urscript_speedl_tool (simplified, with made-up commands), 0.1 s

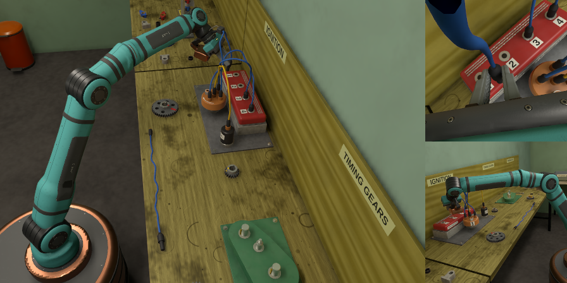R 96 856 1356, 65 72 -24, -35 1 -94, 19. Camera 1884, 2 71 71, 100 -3 0

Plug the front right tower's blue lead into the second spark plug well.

speedl(in_tool([0.044, 0.035, 0.152, -0.01, 0.31, 0.03]), a=5)
rq_move(255)
